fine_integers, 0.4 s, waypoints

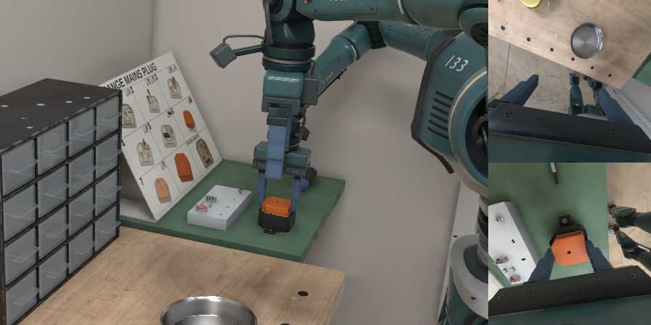R 387 -283 51, 1 0 -100, -99 17 -1, 58. L 364 262 341, 0 0 -100, 0 -100 0, 110. Base. Camera 304 1292 694, 10 -94 -34, -99 -13 7
38722,-28273,5127,-20191,24016,-51,5769,36395,26183,34116,31415,18,15,11000,0,0,0

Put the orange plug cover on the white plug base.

38711,-28273,4911,-20186,24010,-63,6969,36428,26166,34117,31416,18,8,11000,-19,-9,-1
